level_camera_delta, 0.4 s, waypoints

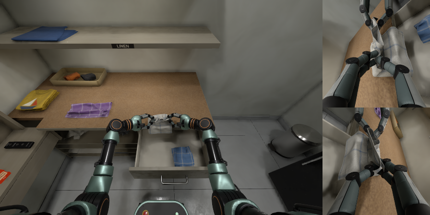R 51 617 455, -76 42 50, 0 -77 64, 0, tips 0 -3 146, 12 6 148, -12 1 146. L -56 618 449, 76 42 50, 0 77 -64, 0, tips 0 7 146, 12 -3 147, -12 -5 148. Base. Head 0 48. Camera 1465, 0 74 67, 100 0 0

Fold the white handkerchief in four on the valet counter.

R500512485506499500500t500525483i500477488m500481489 L500513485506501499500t500486493i500510495m500512494 B500500500
